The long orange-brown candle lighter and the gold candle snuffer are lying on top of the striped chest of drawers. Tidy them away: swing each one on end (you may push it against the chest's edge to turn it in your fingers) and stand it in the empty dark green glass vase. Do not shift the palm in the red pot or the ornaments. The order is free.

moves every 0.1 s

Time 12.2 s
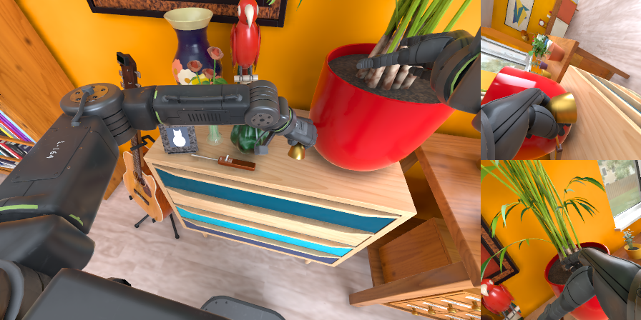C549 R557530328454538580585494552080t513490603i518589604m503590605r489590602l476588586e621520243 L541595342512591540402505518000t512456599i519463603m504470599r492466548l482466543e439555324

Lm498511492r499499499
Lm498511491
L499497498
L499489497496498500500r500499500
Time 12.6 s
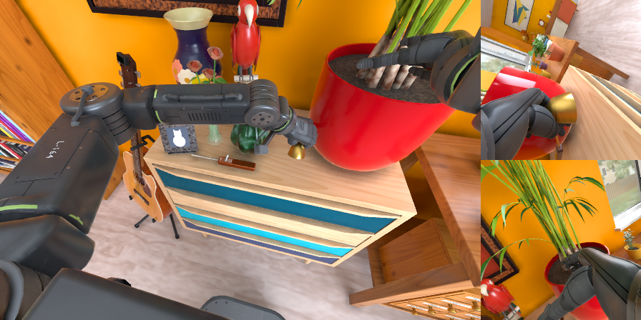C549 R557530328454538580585494552080t513490603i518589604m503590605r489590602l476588586e621520243 L541594342512591540402505518000t512456600i519463604m504470600r491465547l482465543e439555324

L500479496492495501500
L501467496486489501500
L501459495481483502500e510475501
L500456495477478501500
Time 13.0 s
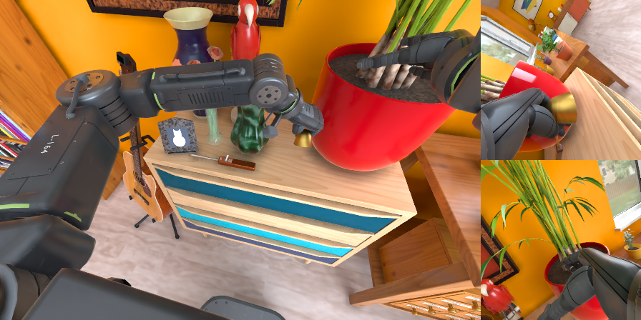C549 R557530328454538580585494552080t513490603i518589604m503590605r489590602l476588586e621520243 L541585341507596527400505507000t512456600i519463604m504470600r491464547l482465542e441550324

L499455495476476500500
L498456495476475497500
L497457497476474495500
L495459498477473494500
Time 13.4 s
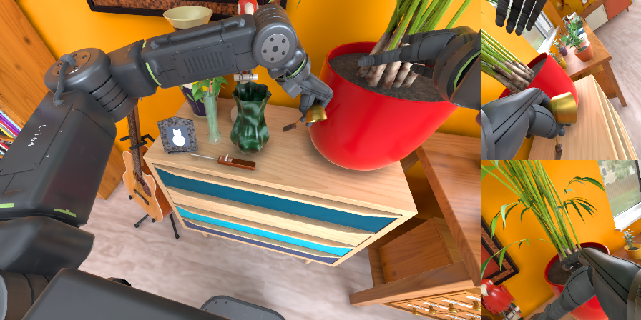C549 R557529328454538580585494552080t513490603i518589604m503590605r489590602l476588586e621520243 L541570338505600500403505476000t512456600i519463604m504470600r491464547l482465542e443542324

L494461499478473492500
L494462500479473490500
L493462501480473489500e488489497
L492463503482473487500e485488496
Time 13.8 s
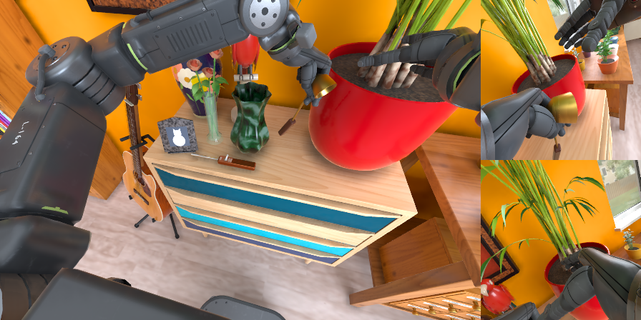C549 R557530328454538580585494552080t513490603i518589604m503590605r489590602l476588586e621520243 L539555338522594475419503441000t512456600i519463604m504471600r491464547l482465542e440538323

L491464505483473486500e482489495
L490465506485473485500t506472479
L489465508486472484500
L488466511488471483500
